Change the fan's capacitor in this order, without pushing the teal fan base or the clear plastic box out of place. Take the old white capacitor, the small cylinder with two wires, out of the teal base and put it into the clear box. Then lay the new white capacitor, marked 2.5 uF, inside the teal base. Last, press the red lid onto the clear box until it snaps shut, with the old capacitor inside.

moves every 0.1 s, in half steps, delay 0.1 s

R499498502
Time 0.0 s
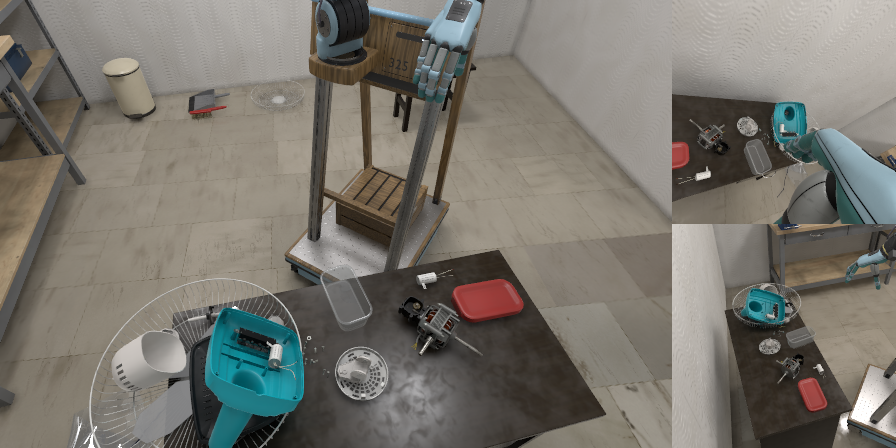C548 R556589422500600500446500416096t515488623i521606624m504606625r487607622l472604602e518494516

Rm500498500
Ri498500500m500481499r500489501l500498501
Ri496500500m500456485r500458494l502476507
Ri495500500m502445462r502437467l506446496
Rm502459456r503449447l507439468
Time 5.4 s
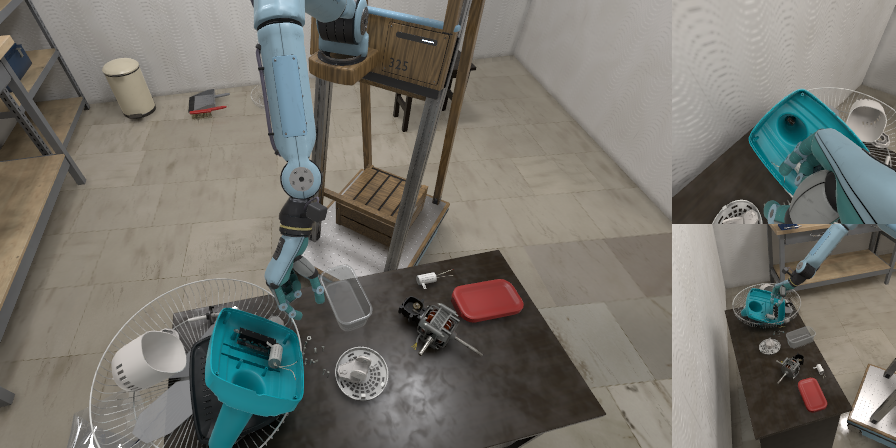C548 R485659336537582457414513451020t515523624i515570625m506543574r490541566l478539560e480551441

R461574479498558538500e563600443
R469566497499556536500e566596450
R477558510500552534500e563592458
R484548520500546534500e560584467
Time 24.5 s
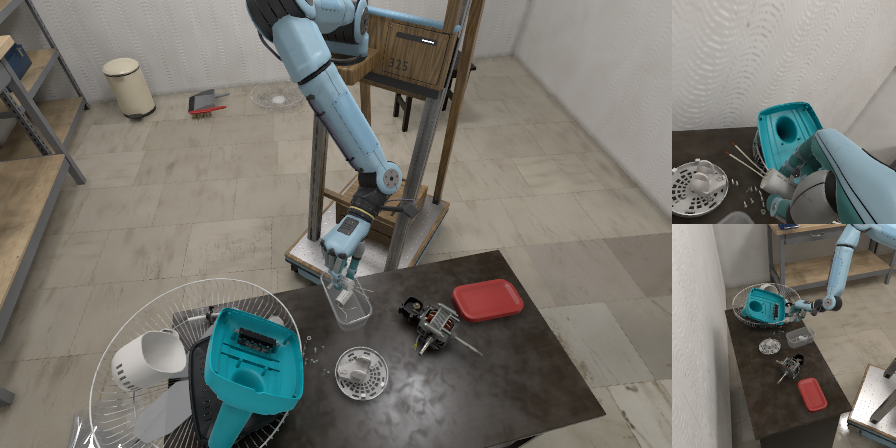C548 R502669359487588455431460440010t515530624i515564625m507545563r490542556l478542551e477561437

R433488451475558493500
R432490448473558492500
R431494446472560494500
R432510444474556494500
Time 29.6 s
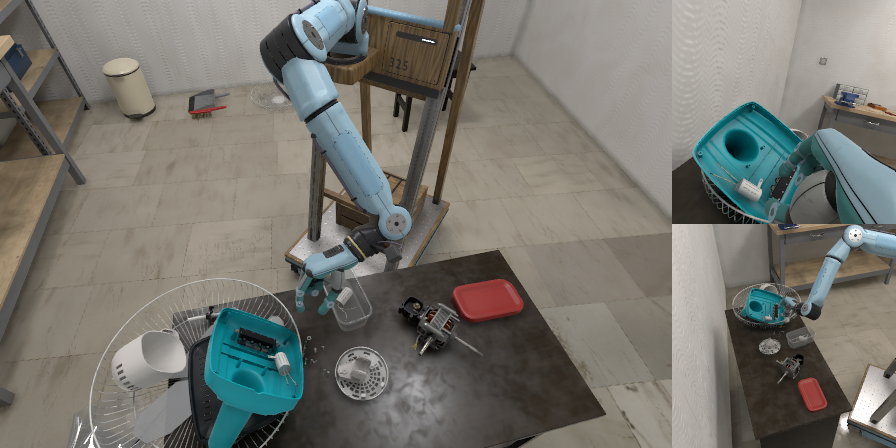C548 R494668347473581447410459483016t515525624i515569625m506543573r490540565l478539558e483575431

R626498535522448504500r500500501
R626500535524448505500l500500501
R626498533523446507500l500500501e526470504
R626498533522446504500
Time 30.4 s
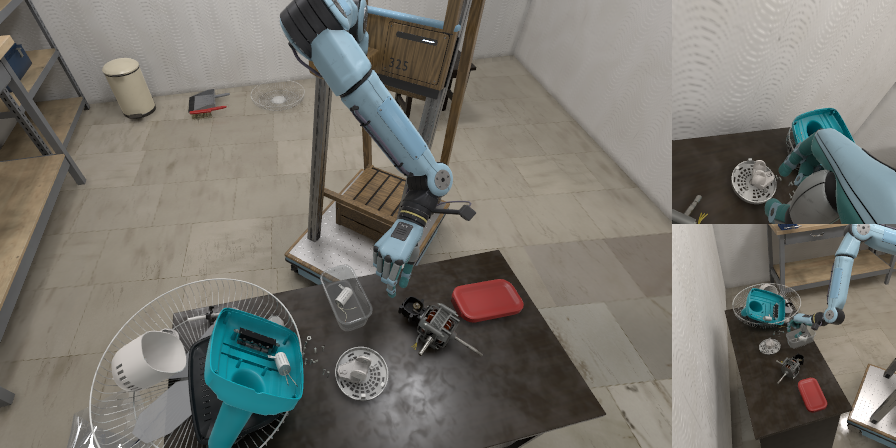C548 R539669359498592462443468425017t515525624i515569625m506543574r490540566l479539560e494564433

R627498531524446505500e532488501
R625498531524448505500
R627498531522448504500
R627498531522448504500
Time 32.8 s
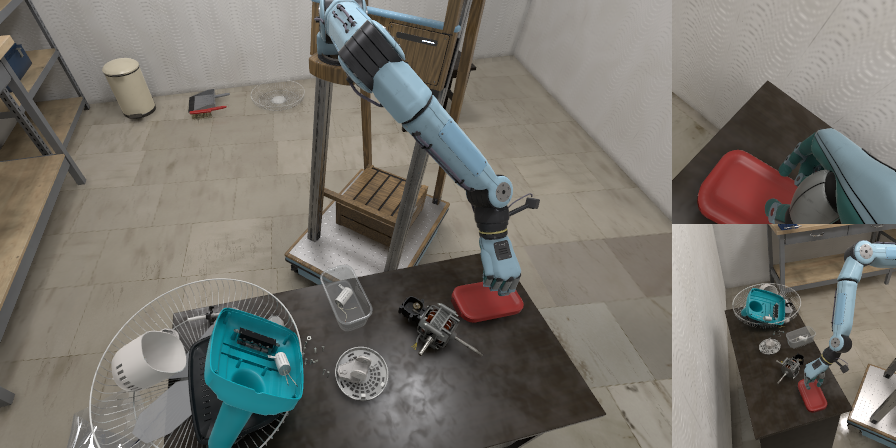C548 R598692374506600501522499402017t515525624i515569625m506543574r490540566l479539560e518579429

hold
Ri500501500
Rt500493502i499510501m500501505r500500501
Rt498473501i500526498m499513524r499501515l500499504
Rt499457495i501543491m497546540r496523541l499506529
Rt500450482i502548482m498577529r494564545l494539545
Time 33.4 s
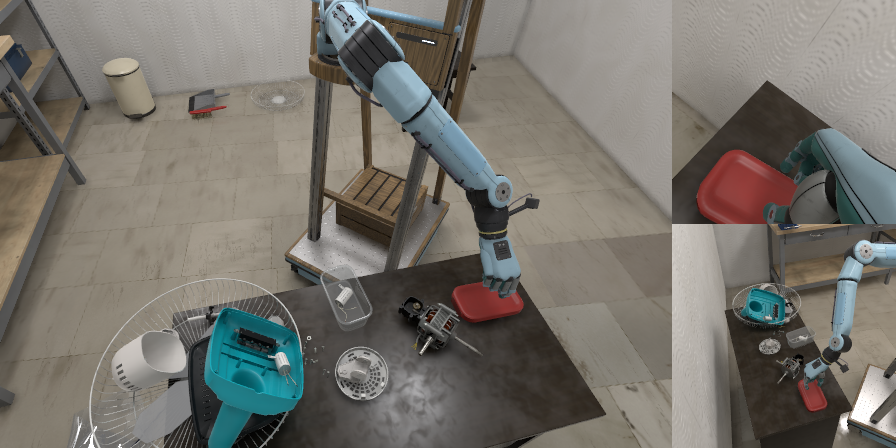C548 R598692374506600501522500402045t514509626i515587625m505549590r490540575l479538563e518579429

Rt501465483i503533485m499574508r496581524l490580524
Rt500481487i503517490r499561501l490576498
Rt501491493i504506496r503527492l497543482
Rt501497496r502514492l500515486
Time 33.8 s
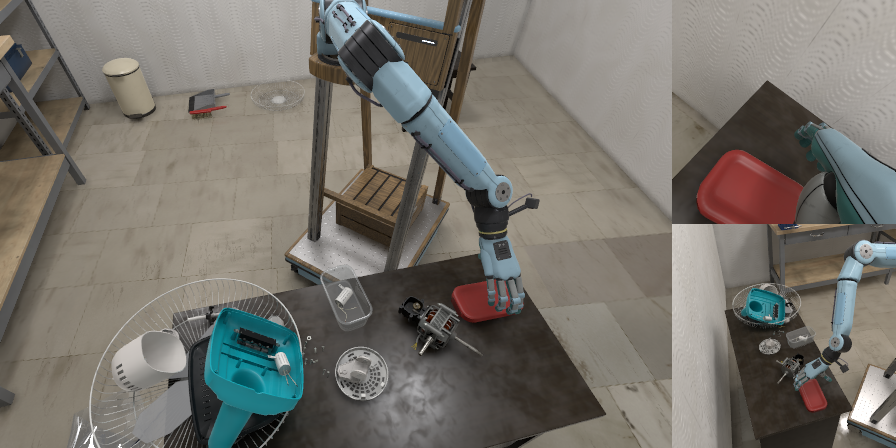C548 R598692374506600501522500402096t514465609i519628608m504629609r485620611l468616594e518579429

R499502502t501503503i502498502m500499502r502503500l503496503
R499518502t500509507i501493506m500495505r500497504l502494506
R497538501t500512509i500490508m500491508r500490508l502490509
R497552501t500512507i500489508m500489508r500489508l500496503
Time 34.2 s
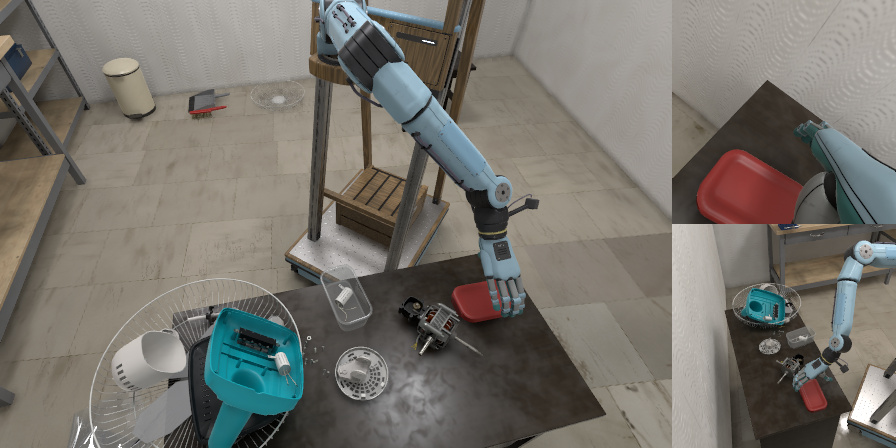C548 R597693374506600501522500402096t515469612i521625611m504627612r487624610l472614595e519581428

R499554502t500508505i500489508m500489508r500490507l500496503
R501550503i500495504m500494504r500496503
R501546503t500503502i500495503m500495503r500497502
R501538503t500503502i500498501m500498501e503538497
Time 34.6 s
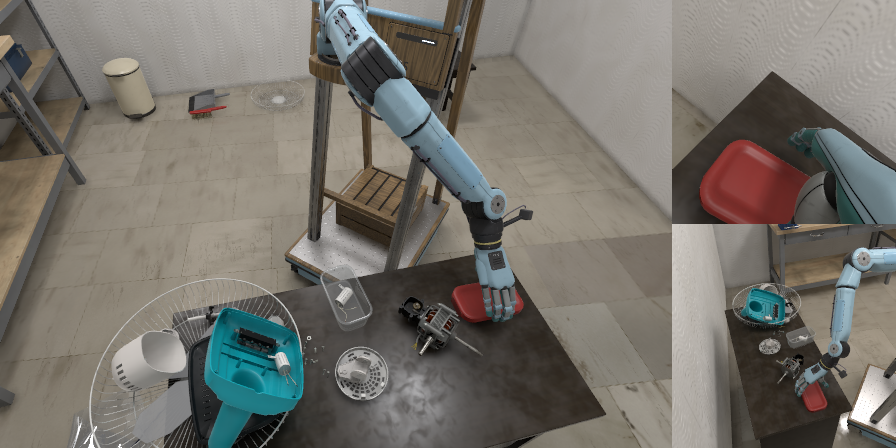C548 R597703374506600501522500402096t515480618i521614619m504616620r487614618l472607600e521588428

R501528503t500500499i500494503m500496502r500498501
R501516503t500495497i500499501m500499501
Rt499500500i500499500m500498501
Rt500503501i500498500
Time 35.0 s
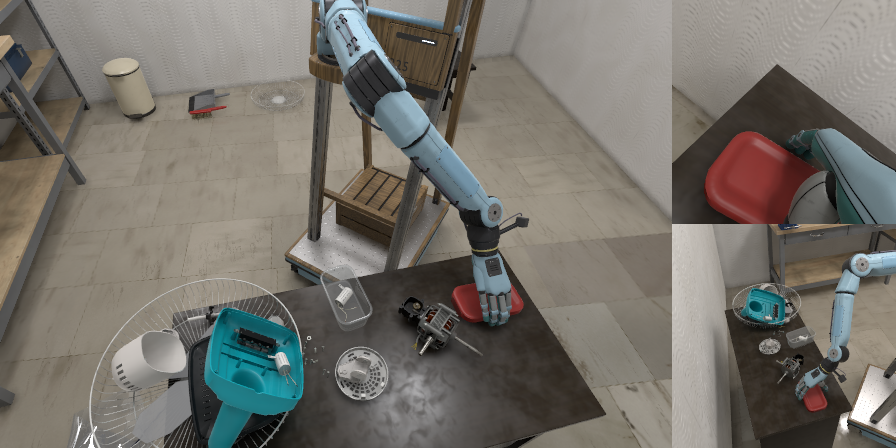C548 R598708374506600501522500402096t515479618i521611622m504613622r487612619l472607600e521592427

Rt500513504i500493502m500496500
Rt500499499i500501500m500499500
Rt500499501i500501501m500499502r500498501l500500499
Rt500501502i500499502m500496503r500495503l500497502
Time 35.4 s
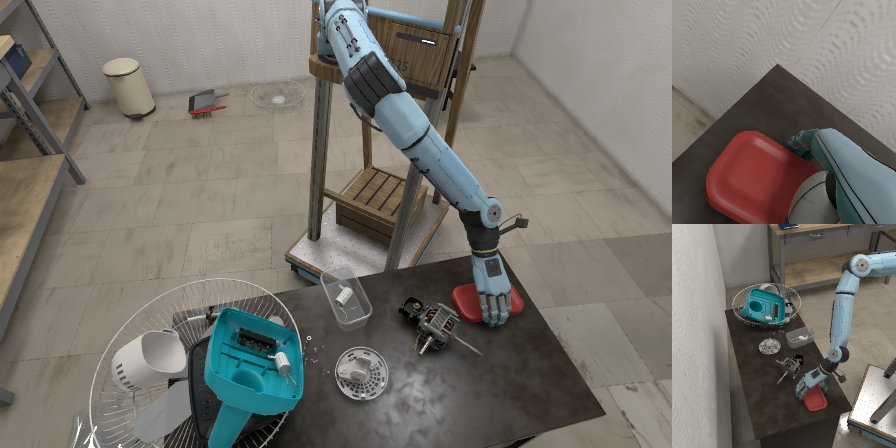C548 R598708374506600501522500402096t515485620i521608622m504610622r487612619l472607600e521592427

Rt500507504i500493503m500492503r500492503l500495503
Rt500510504i500490503m500490502r500490502l500494503
Rt500511502i500489501m500489500r500489500l500493504
Rt500503501i500496501m500495500r500495500
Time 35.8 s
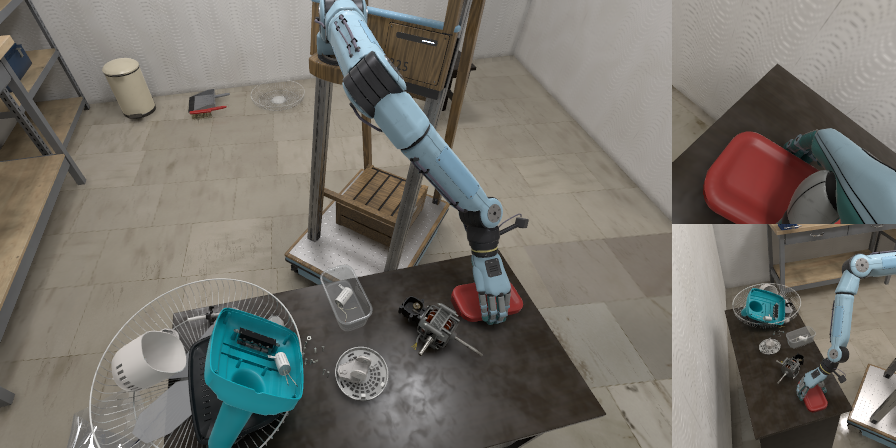C548 R598708374506600501522500402096t515489623i521602625m504602626r488602622l472600604e521592427

Rt500506502i500496501m500499500r500499500
Rt500522505i500490503m500497501r500497501
Rt500537504i499482503m500493501r500496501
Rt500540503i499480502m500491500r500495501
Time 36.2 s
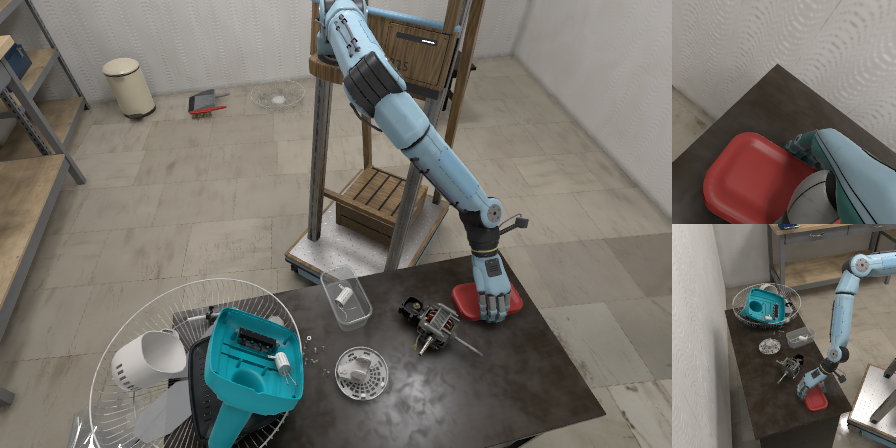C548 R598708374506600501522500402096t515489624i521600626m504600625r487600621l472597606e521592427

R499498502t500540503i499477502m500488500l500499501
R499486502l500497501
R499468502i500477502
R499440502r501494501l500499500
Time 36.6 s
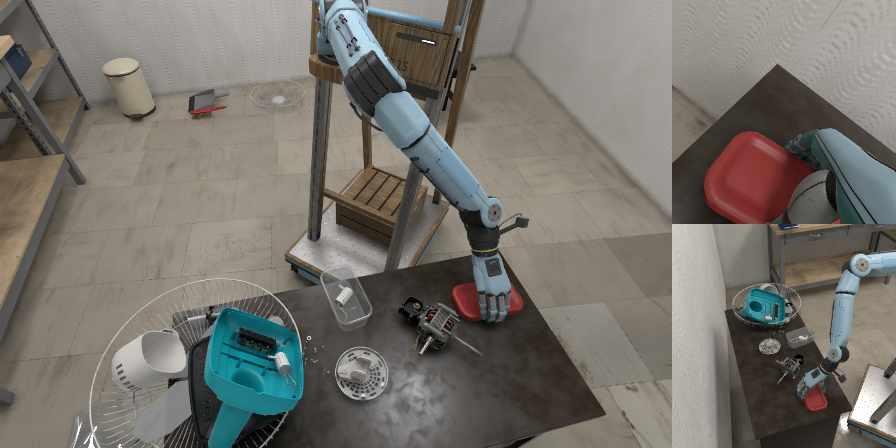C548 R598707374506600501522500402094t516492624i521600625m504600625r487600622l473594607e521591427

R499414502t499539502l499503499
R499388502e483412511
R493374502500504500500e477404515
R468376500500514500500
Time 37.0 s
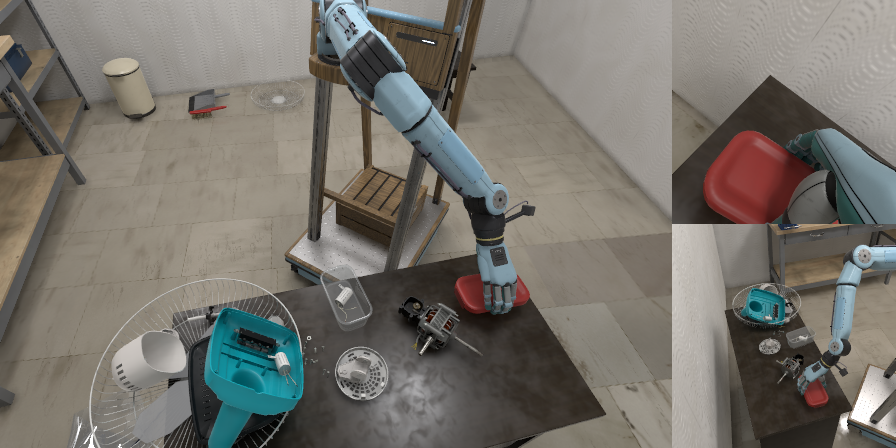C548 R597692374506600501521499402093t515492624i521600625m504600625r487600622l472595607e518577429

R437394502500528500500
R401428501501542498500
R380458499501554498500
R366482498499560497500e439472509
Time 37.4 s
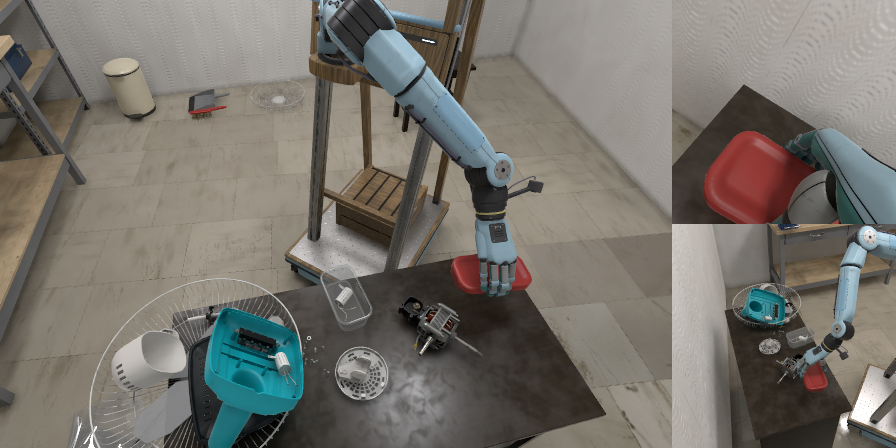C548 R586675373507600499504499400093t515492624i521600625m504600625r488600622l472596607e509563432

R363492499499562497500t498538502
R361496498499562497500
R361496498499562497500
R361498498498562499500
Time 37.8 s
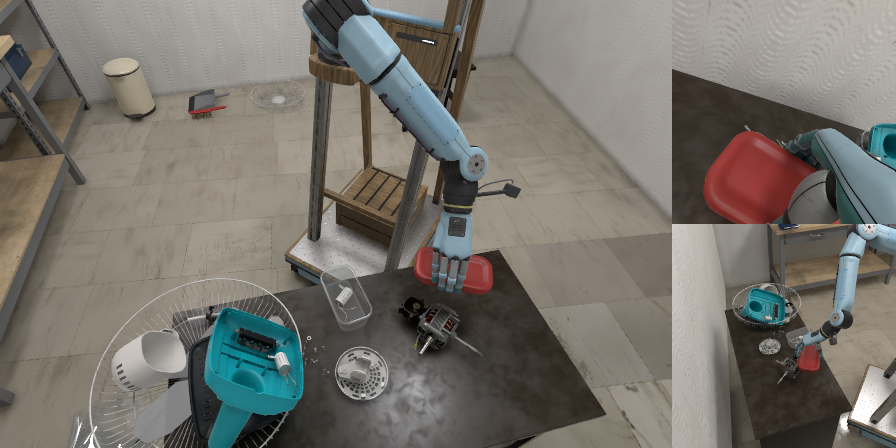C548 R563674373508600496468499405093t514492624i521600625m504600625r488600622l472596607e499560434

R361498498498562499500
R361498498499562497500e445496509
R360496498499562497500
R361496498499562497500
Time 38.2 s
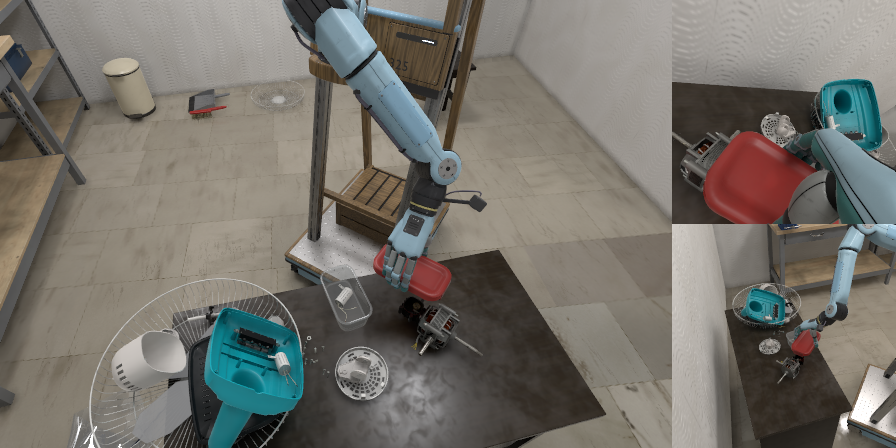C548 R538674372507599492435499424093t514492624i521600625m504600625r488600622l472596607e490558436

R364498497499562497500
R372508498499560497500
R385520499500554500500t501538503m501488500
R418544501500536500500
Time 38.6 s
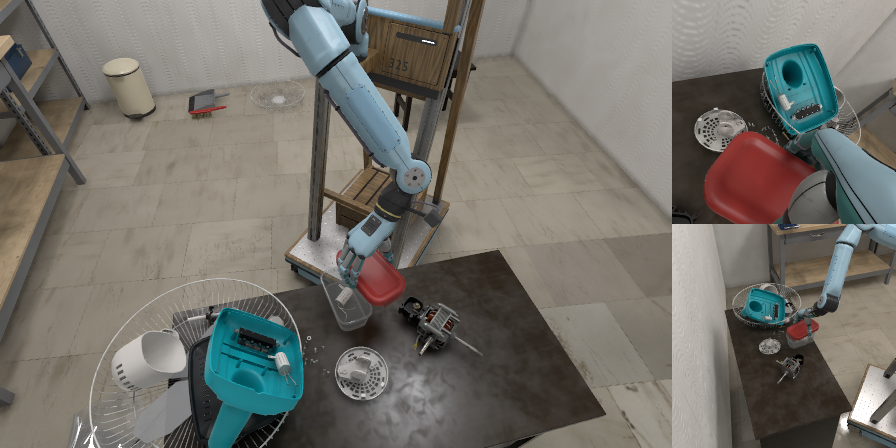C548 R515674371506599489412500452093t514492624i521600625m504600625r488600622l472596607e481559437

R455560500500520500500
R485562501
R497550501e497544486
R501528503e499528491
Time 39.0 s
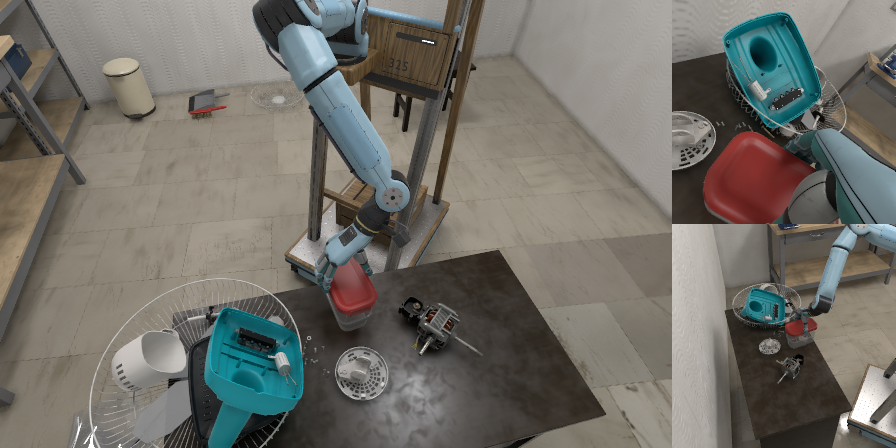C548 R507684371505599488407500464094t514491624i521599625m504600625r488600622l472596607e480566435

hold
hold
hold
hold
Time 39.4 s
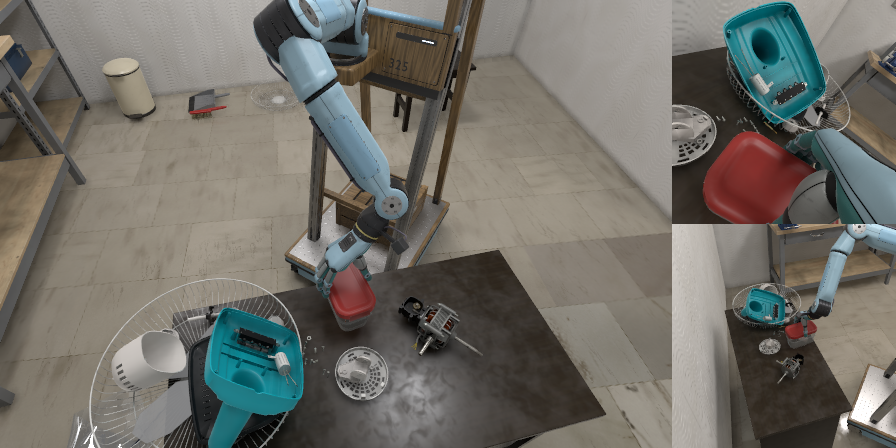C548 R507687371504599488407500464094t514491624i521599625m504600625r488600622l472596607e480568434

hold
hold
R502498501
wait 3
R499514502503500499500t502538503r500494501
R497528501507502498500
R497534501
R499528502
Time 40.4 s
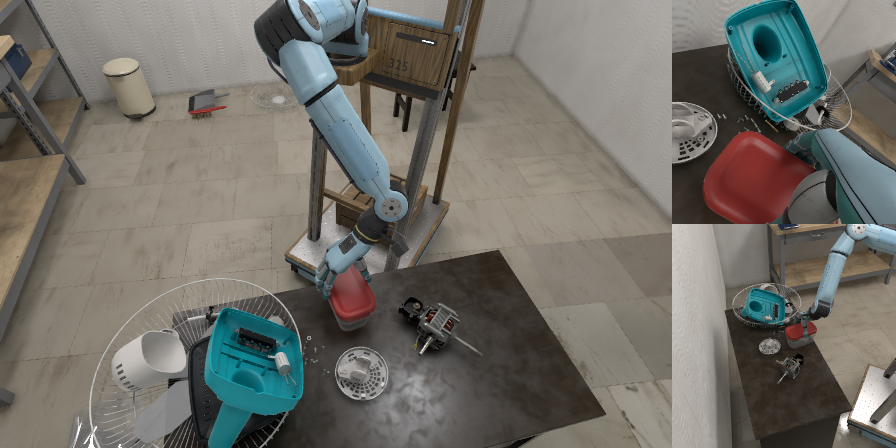C548 R507690371505599491406501465094t516491624i521599625m504600625r488600622l472596607e480571433

R501520503
R501514503
R499510502
R499508502
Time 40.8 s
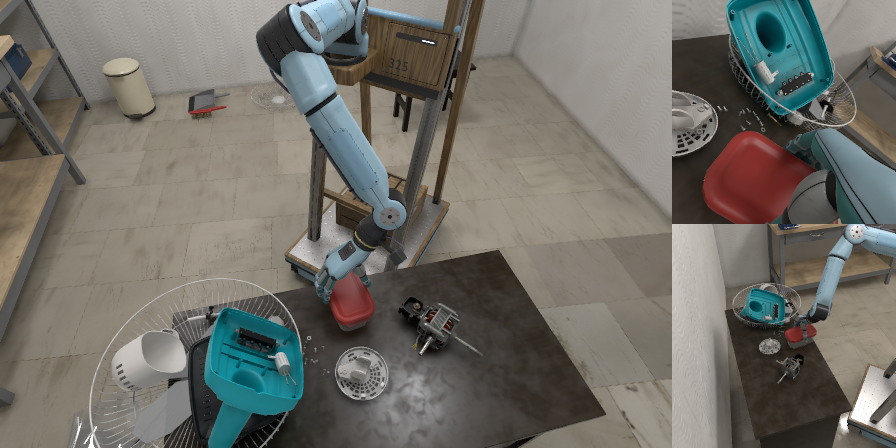C548 R507694371505599491406502465094t516491624i521599625m504600625r488600622l472596607e481574432

R499512502501500498500t499538503m500488501l501500500
R501518503
R501522503
R500522504
